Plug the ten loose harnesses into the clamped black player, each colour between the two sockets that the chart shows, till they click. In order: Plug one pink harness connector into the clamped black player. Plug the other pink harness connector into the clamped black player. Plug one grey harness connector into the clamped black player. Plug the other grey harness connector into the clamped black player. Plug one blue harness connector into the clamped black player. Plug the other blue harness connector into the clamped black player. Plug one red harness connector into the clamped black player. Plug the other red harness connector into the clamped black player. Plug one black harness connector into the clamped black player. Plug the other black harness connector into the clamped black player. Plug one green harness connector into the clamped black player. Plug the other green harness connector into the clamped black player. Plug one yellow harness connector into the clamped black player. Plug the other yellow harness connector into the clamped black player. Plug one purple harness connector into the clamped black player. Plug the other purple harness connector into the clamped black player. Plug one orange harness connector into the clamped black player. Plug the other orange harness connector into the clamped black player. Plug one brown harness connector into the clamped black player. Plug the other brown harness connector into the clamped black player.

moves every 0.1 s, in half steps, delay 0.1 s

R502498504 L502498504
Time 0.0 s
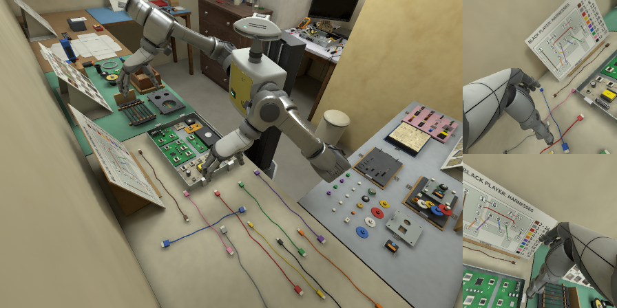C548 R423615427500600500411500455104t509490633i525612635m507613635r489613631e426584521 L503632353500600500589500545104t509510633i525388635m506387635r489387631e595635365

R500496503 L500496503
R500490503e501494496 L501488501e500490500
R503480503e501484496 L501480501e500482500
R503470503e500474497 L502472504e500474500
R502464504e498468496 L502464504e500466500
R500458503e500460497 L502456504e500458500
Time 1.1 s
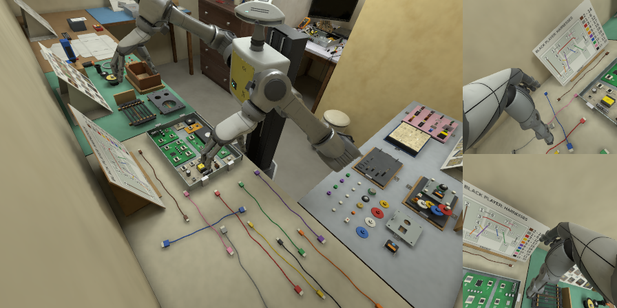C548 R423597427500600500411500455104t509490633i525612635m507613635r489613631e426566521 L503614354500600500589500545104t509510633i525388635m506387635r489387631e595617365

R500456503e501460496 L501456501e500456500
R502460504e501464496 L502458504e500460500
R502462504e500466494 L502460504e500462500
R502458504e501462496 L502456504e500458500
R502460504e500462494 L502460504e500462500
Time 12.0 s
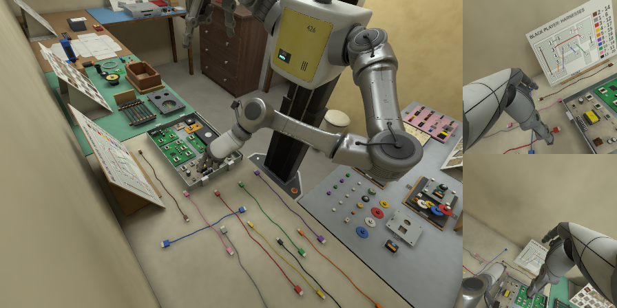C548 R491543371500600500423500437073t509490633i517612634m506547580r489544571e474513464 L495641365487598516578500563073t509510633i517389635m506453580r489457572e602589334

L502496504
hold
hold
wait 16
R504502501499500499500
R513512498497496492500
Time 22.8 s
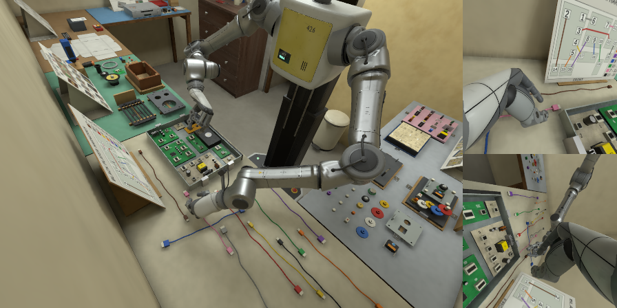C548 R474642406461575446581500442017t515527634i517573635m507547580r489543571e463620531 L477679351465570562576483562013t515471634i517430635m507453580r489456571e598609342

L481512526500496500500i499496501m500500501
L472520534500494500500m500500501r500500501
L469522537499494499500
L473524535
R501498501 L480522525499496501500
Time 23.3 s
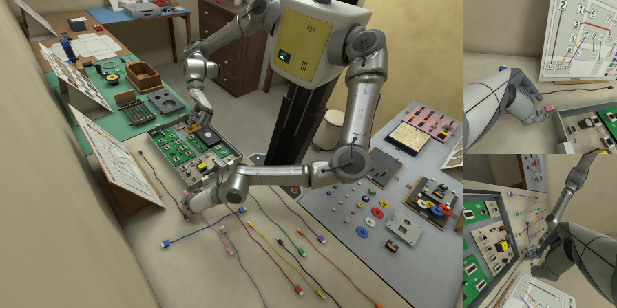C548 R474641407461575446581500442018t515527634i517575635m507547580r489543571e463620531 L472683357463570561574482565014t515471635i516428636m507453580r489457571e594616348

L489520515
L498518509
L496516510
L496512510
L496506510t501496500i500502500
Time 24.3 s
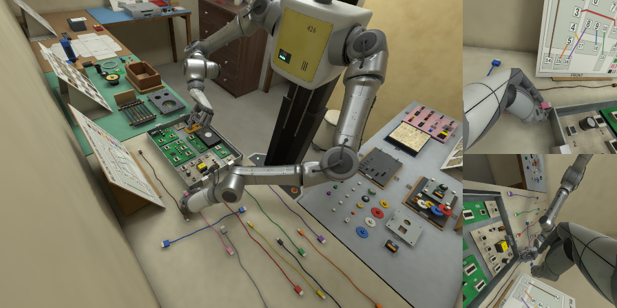C548 R474641406461575446581500442018t515527634i517575635m507547580r489543571e463620531 L469689360462570560573483566010t515470635i517434635m507453580r489456571e591621353

Lt501491499i500505500
Lt502490499i500501500
Lt502480494i502514495m500500499r500500499
Lt504465486i505528486m500500496r500500497
L493502510500498500500t506454477i508538477r500500497
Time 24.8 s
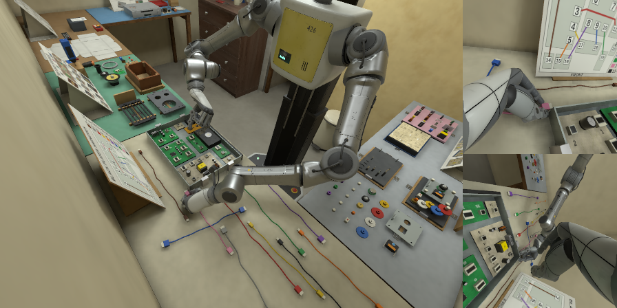C548 R474641406461575446581500442018t515527634i517575635m507547580r489543571e463620531 L469689360462570560573483566004t516467636i517440635m507453579r489456571e591621352

Lt506456478m500500497r500500497
L493500510t506455477m500500497r500500497
Lt506455478m500500497r500500497
Lt506455478m500500497r500500497
L493496510t506455478m500500497r500499497
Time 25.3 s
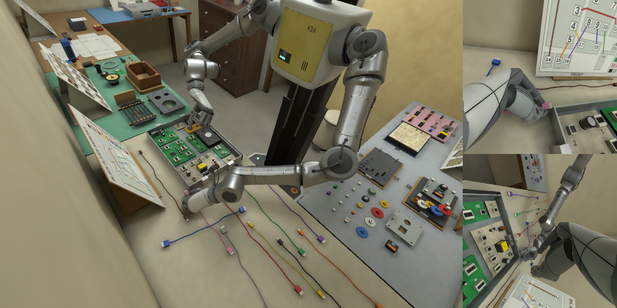C548 R474641406461575446581500442018t515527634i517575635m507547580r489543571e463620531 L469689360462570560573482566003t516466635i518440635m507453574r489456566e591622353

L495480509499500501500t506455477m500500497r500499497
L496458507499502501500t506455477m500500497r500499497
L500436506494506503500t506456477m500500497r500499498e505464474
L509424502489512503500t506456478m500499498e508450464
L515420495485518505500t506457478m500499498r500498499
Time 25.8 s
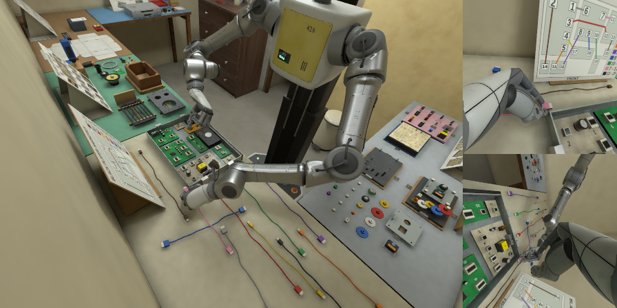C548 R474641406461575446581500442018t515527634i517575635m507547580r489543571e463620531 L469681360464572559575486564002t516464635i518439635m507453569r489455561e593618350

L523420486482524505500t506457478i508538477
L530422482479528505500t506457478
L534424480476530505500t506457478
L537424480475532507500t506457478
L537424480475532507500t505457478
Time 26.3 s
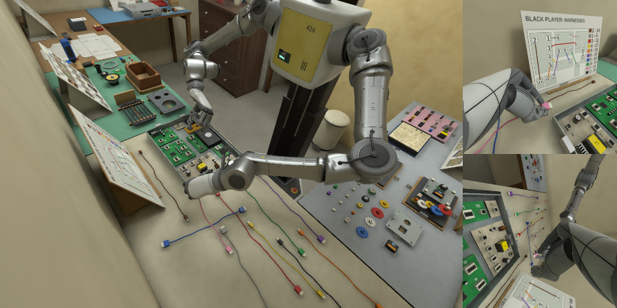C548 R474642406461575446581500442018t515527634i517575635m507547580r489543571e464620531 L476661356473582551589501547003t516464635i517439635m507452568r489453560e599601339

L536424481476530505500t505457478
L536426481475530504500t505457478e506384473
L532428486473532505500t505457478e502386480
L527430492473532505500t505457478
L517436502476532505500t505457478
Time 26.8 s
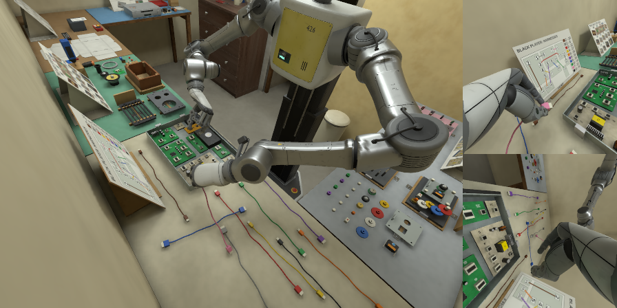C548 R474641406461575446581500442018t515527634i517575635m507547580r489543571e463620531 L485643350480591536597514519003t516464635i517439635m507452568r489453560e604575331

L505442513476532505500t505457478
L494450524475530504500t505457478
L485456535473530505500t505457478
L482460540473530505500t505460481i508536480
L485460540475530507500t504467487i506529486m500499499r500500499
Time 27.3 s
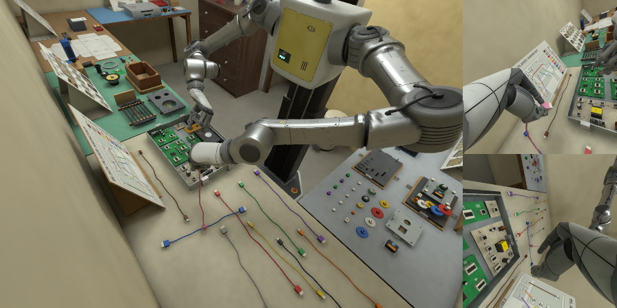C548 R474642406461575446581500442018t515527634i517575635m507547580r489543571e464620531 L484630354482596520597520487003t516464635i517439635m507452568r489453560e601558331

L496464534476530505500t502475491i504522490m500499498
L508466529476530505500t502479493i504520492m500500499
L522470523475530507500t502476491i504522490
R504498498 L532470518473530505500t502477492i501523490m500500501
R508504485 L540472515473530505500t502478493i503522491
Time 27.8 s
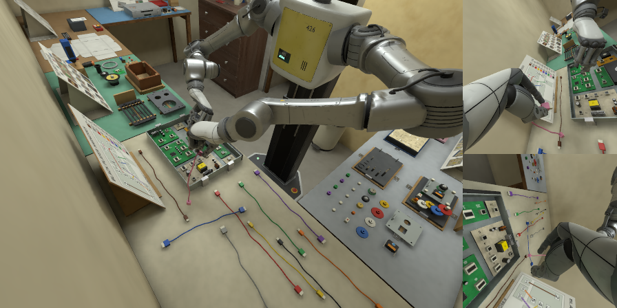C548 R474641406461575446581500442018t515527634i517575635m507547580r489543571e464620531 L486621361479598500587518454003t516464635i517438636m507451566r489453559e600548332

R511510470499500501500 L543472512476530505500t502475491i504525489m500500501
R516516453 L544474511476530505500t503471489i503529486r500500501
R523520437499500501500 L544474511476530505500t504466486i504532483
R526524424497500503500 L544474511476530505500t505463483i505535480e529468504
R530526417 L543474512476528505500t505459480i508538477
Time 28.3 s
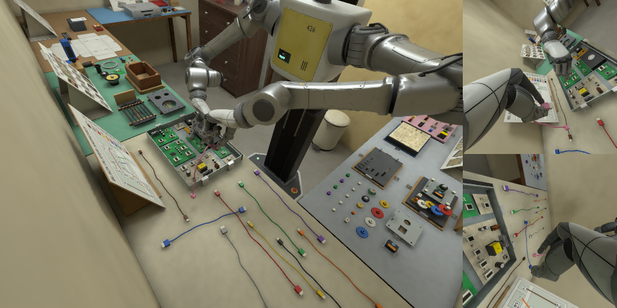C548 R478647392461574445581500442018t515527634i517575635m507547580r489543571e467626517 L497614362471594484569509429003t516464635i517439635m507451567r489453560e609540332

R529526421497500503500 L539478511480524504500t506458479i509539476
R525522431 L533482508485518502500t506458479
R519518447496500502500 L523486507489512501500t506458479i509540476
R512512463 L517492508492508500500t505461481i508537478
R508506483 Lt503469487i506531484m500500499r500500499
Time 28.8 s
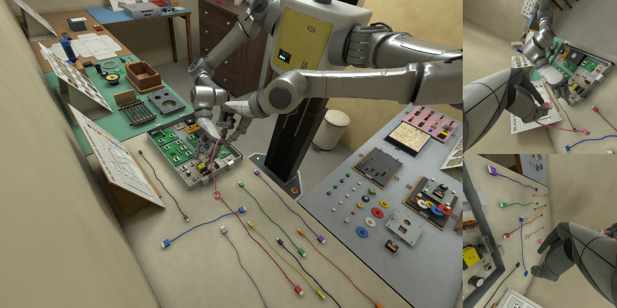C548 R484652376460572444581500442018t515527634i517575635m507547580r489543571e472630502 L504610363466591476558501418003t516464635i517439636m507451567r489453560e614537333

L503498506t502477492i504523490
Lt502479493i504521491
Lt502479493
R500498503 Lt502479493m500500501
Lt503479493i493520491
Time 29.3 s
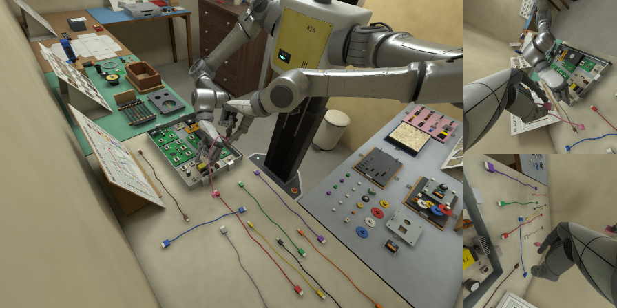C548 R484653374460572443581500442018t515527634i517575635m507547580r489543571e473631500 L504610364466591476557500418002t516464635i530441635m507451567r489453559e615536333

Li491520490r500500501
R497498503
Lt506479493i491521490
R500498503 Lt506479493i496522490
Lt507478493i500521491
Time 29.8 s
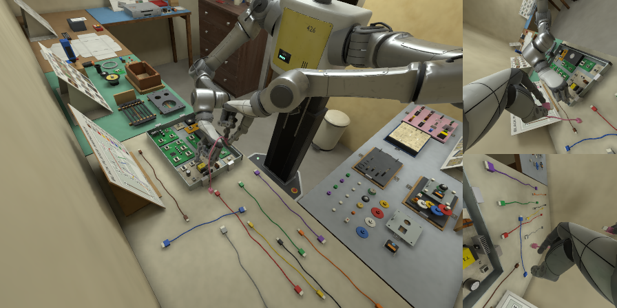C548 R484653374460572443581500442018t515527634i517575635m507547580r489543571e473630500 L504610364466591476557500418004t516465635i518439636m507451567r489453560e615536333

Lt507478493i503520492
Lt507478493i500521491
Lt507479493i497523490
Lt508479493i499522490
Lt508479492i497523489
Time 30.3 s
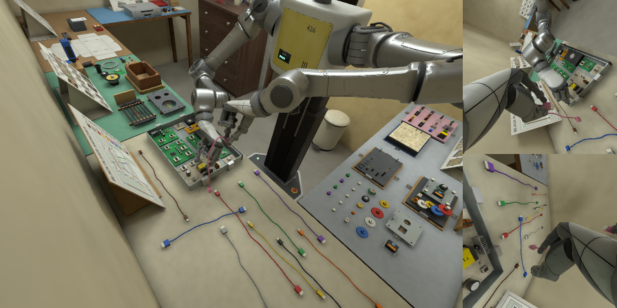C548 R484653374460572443581500442018t515527634i517575635m507547580r489543571e473630500 L504610364466591476557500418003t516464635i519438636m507451567r489453560e615536333

Lt508479493i502521491
Lt508478493i503520492
Lt509478493
Lt509478493
Lt509478493
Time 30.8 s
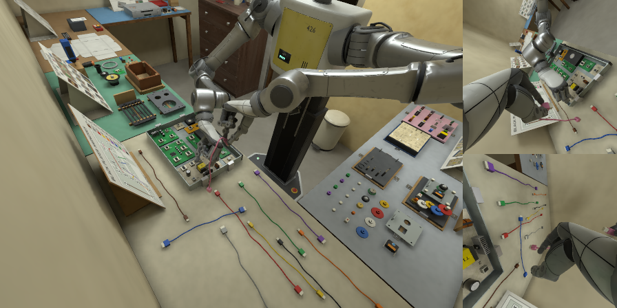C548 R484653374460572443581500442018t515527634i517575635m507547580r489543571e473630500 L504610364466591476557500418004t516465635i517438636m507451567r489453560e615536333

Lt509478493
Lt508478493
Lt508478493
Lt508479493
Lt508479493
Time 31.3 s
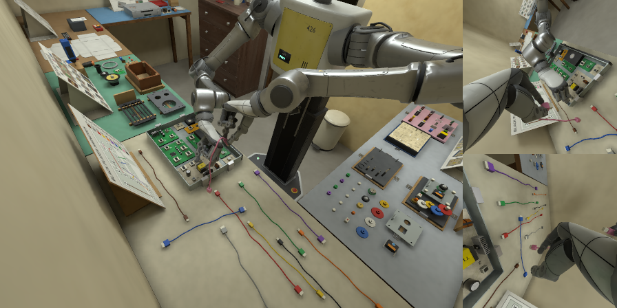C548 R484653374460572443581500442018t515527634i517575635m507547580r489543571e473630500 L504610364466591476557500418004t516464635i517438636m507451567r489453560e615536333

Lt508479493
Lt508479493
Lt508479493i504521491
R503500500 Lt508479493
R514508491 Lt508479493
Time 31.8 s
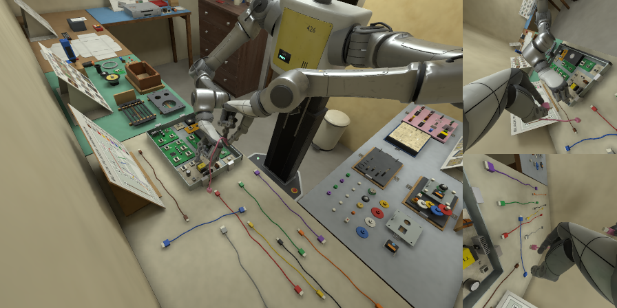C548 R484653374460572443581500442018t515527634i517575635m507547580r489543571e473630500 L504610364466591476557500418004t516465635i517438636m507451567r489453560e615536333

R526516478499500501500 Lt508479493
R538524464497502503500e541528461 Lt508479493
R542528457496502504500e549530455 Lt508479493
R540528456496502504500 Lt508479493
R531526458 Lt508479493
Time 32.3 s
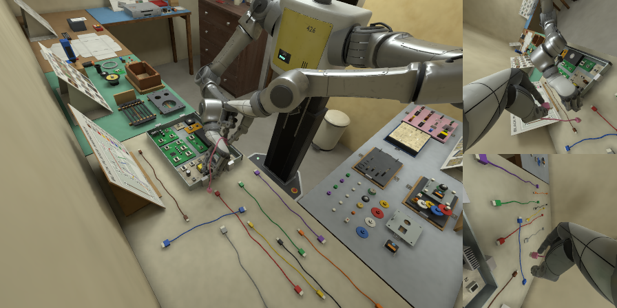C548 R492659365458570443581501441018t515527634i517575635m507547580r489543571e480635493 L505610364466591476557500418004t516465635i518438636m507451567r489453560e615536333

R515524463497500503500 Lt508479493
R501518469 Lt508479493
R492512473 Lt508479493
R489506479 Lt508479493
R489504485 Lt508479493
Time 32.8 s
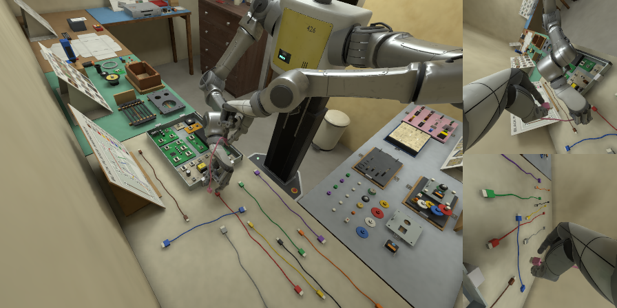C548 R493664355456569442581501441018t515527634i517575635m507547580r489543571e486636485 L504610364466591476557500418004t516465635i518438636m507451567r489453560e615536333

R491502492 Lt508479493
R497498497 Lt508479493
Lt508479493
Rt500501500i499501500 Lt508479493
R500498503t501505500i500498500 Lt508479493
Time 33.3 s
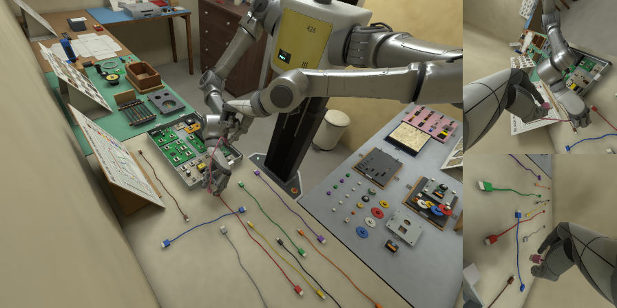C548 R492665353456569442581501441018t515527634i517575635m507547580r489543571e486635482 L505610364466591476557500418004t516465635i518438636m507451567r489453560e615536333

Rt501506500i500496500 Lt508479493
Rt501505500 Lt508479493
Rt501505500i500496500 Lt508479493
Rt501504500i500496500 Lt508479493
Rt501504500i500496500 Lt508479493
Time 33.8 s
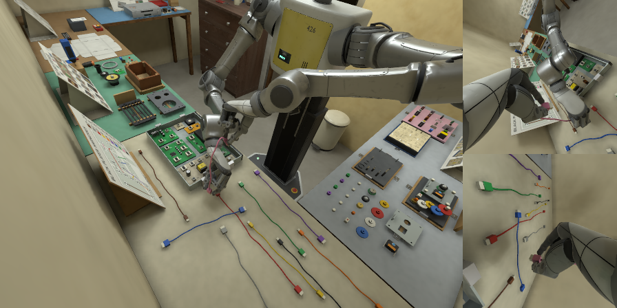C548 R492665353456569442581501441008t516535634i517571635m507547580r489543571e486635482 L505610364466591476557500418004t516465635i518438636m507451567r489453560e615536333

Rt501504500i500496500 Lt508479493
Rt501504500i500496500 Lt508479493
Rt500501500i500499500 Lt508479493
Rt502517494i503483494m500500498r500500498 Lt508479493
Rt504532486i506468486m500500496r500500497 Lt508479493
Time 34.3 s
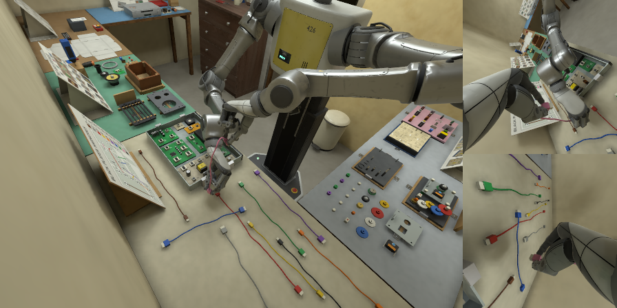C548 R492665353456569442581501441002t517539634i517567635m507547580r489543571e486635482 L505610364466591476557500418004t516465635i518438636m507451567r489453560e615536333

Rt505541478i507460478r500500497 Lt508479493
Rt505540479m500500497r500500497 Lt508479493
Rt505540479i508462480m500500497r500500497 Lt508479493
Rt505539479i507462479m500500497r500500497 Lt508479493
Rt505539479m500500497r500501497 Lt508479493
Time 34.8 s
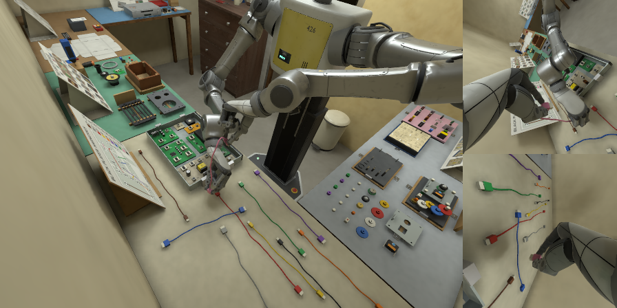C548 R492665353456569442581501441000t517540634i517566635m507547575r489544566e486635482 L505610364466591476557500418004t516465635i518438636m507451567r489453560e615536333

Rt505539479m500500497r500501497 Lt508479493i503522491
Rt505539479m500500497r500501497 Lt508479493
Rt505539479m500500497r500501497 Lt508479493
R497496506t505539479m500500497 L500498503t508479493
R488490519500502500500t505539479m500501497r500501499 L497500503499500501500t508479493
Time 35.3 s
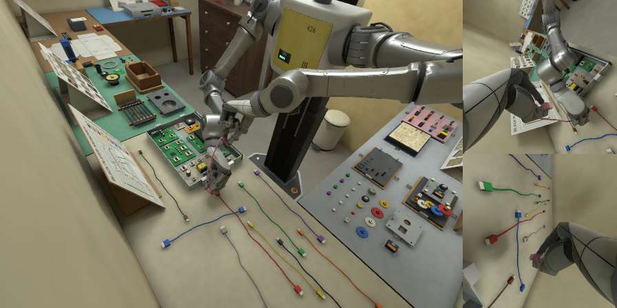C548 R492665353456569442581501441000t517541634i517566635m507548570r489545561e486635482 L505610364466591476557500418004t516465635i517438636m507451567r489453560e615536333

R475482537500504500500t505539479r500501499 L493504502496500504500t508479493
R461472554499506499500t505539479 L489508501496498507500t508479493
R451466566499506499500t505539479 L486510501496496507500t508479493
R442464575499506499500t505539479 L482514502495496509500t508479493
R437464581497506500500t505539479e464490575 L476520508493496510500t508479493
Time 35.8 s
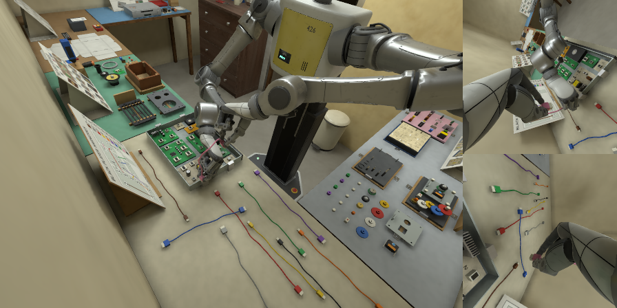C548 R483659365454568443578501438000t517541634i517566635m507549568r489546560e480635492 L502612363462588473559500419004t516465635i517438636m507451567r489453560e614539332

R436470585497508500500t505539479 L468526520493498510500t508477492i504524489
R435476586499508499500t505539479 L460532534493498510500t508473490i505528487
R433484585500508500500t505539479 L453540552493496510500t509469488i506531484
R432492587500506500500t505539479 L443548565493496510500t509465485i506535480
R432496589499506499500t505539479 L438552574493496510500t509462482i508537478
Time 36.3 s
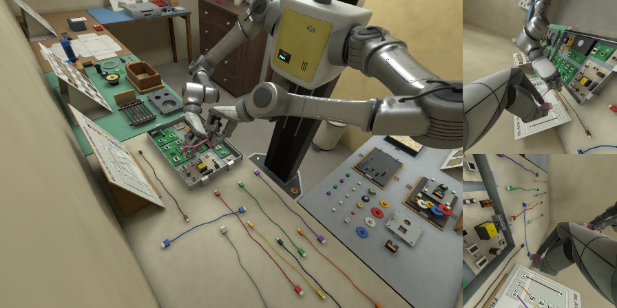C548 R465652387451568445574499433000t517541634i517566635m507549568r489546560e471631514 L491620370456584467561500421003t516464635i517439636m507451567r489453560e606555330

R435498586497508500500t505539479e487476586 L437552578493496510500t510458479i510540475
R435498586497508500500t505539479e491476581 L436552579493496510500t510458479
R435500586499508499500t505539479e489466580 L436552579492498512500i509540475
R435498586499506499500t505539479e488458578 L436552579492498512500t509459480
R434500584499506501500t505539479e491456573 L437554578495498512500
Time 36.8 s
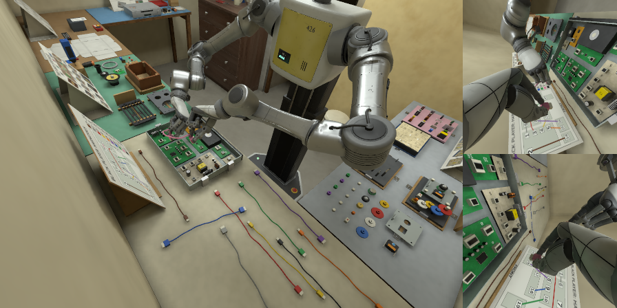C548 R445652412448567447569497428000t517541634i517566635m507549568r489546560e467621542 L471636392450577460564501423003t516464635i517439636m507451567r489453560e580586339

R438512579500506500500t505539479 L441556573495498509500
R445524572499506499500t505539479 L446560568495498509500
R455542561500506500500t505539479 L456564557496498507500e455572561
R464556551t505539479 L465564547497498506500e466560555
R475566537t505539479 L476558532e478550545
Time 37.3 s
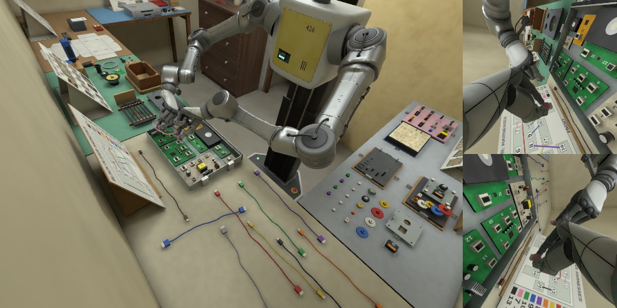C548 R432659429445567449566496425000t517541634i517566635m507548568r489546560e467614555 L458650407447573456566502424003t516464635i517439635m507451567r489453560e568603352

R484566523t505539479 L485552522
R491556513t505539479 L492538512
R496544507t505539479 L496524507t508463483i508537478
R502530504t505539479 L500514503t508470488i507531484m500500499r500500499
R504518501t505539479 L503508500t507478493i505523490
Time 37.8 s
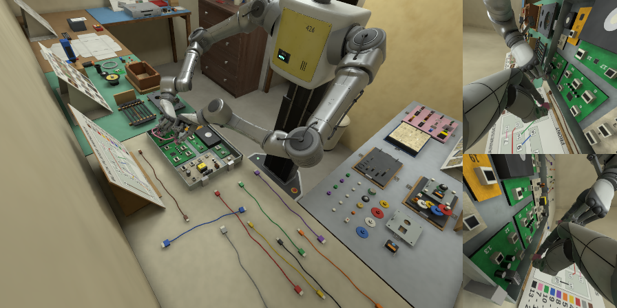C548 R427675434445567449566497425000t517541634i517566635m507548568r489546560e467614556 L454661411447572456566502425003t516464635i517439635m507451567r489453560e564612360

R506508500t505539479 Lt507480494i504521491
R504500498t505539479 Lt507479493
Rt505539479 Lt507479493m500500501
Rt505539479 Lt507479493i502522490
Rt505539479 Lt507479493r500500501
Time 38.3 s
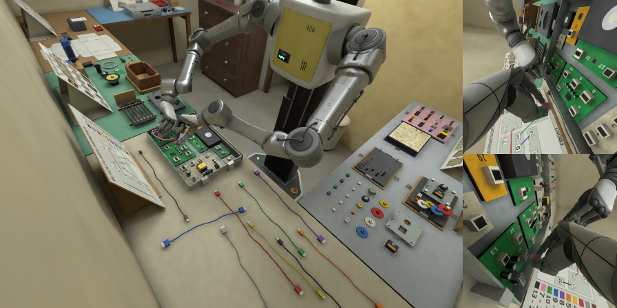C548 R428677434445567449566497425000t517541634i517566635m507548568r489546560e467614555 L454662411447572456566502424004t516465635i520439636m507451567r489453559e565613361

Rt505539479 Lt507479493i500523489
Rt505539479 Lt507479493
Rt505539479 Lt508479493
R506498497t505539479 L504498498t508478493i503520492
R506496497t505539479 L506498497t508478493
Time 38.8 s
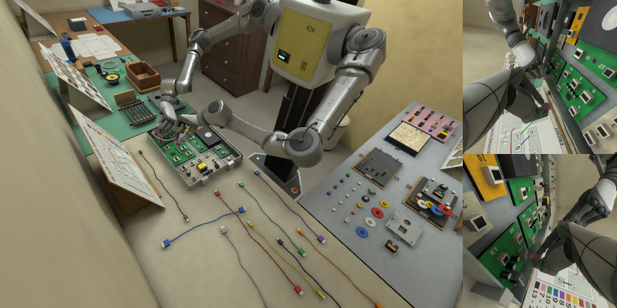C548 R428677434445567449566497425000t517541634i517566635m507548568r489546560e467615555 L454662411447572456566502425004t516466635i517440635m507451568r489453560e565613361

R506496497t505539479 Lt508478493
Rt505539479 Lt508478493i504521491
Rt505539479 Lt508478493
Rt505539479 Lt508478493
Rt505539479 Lt508478493
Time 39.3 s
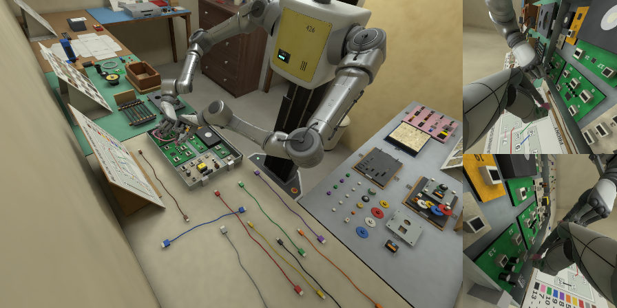C548 R428677434445567449566497425000t517541634i517566635m507548568r489546560e467615555 L454662411447572456566502424004t516465635i517439636m507451568r489453560e565613360

Rt505539479 Lt508478493
R503500500497500500500t505539479 Lt508478493
R501504501t505539479 Lt508478493
R501508501497502500500t505539479 Lt508478493
R501508501t505539479 Lt508478493
R503508500t505539479 Lt508478493
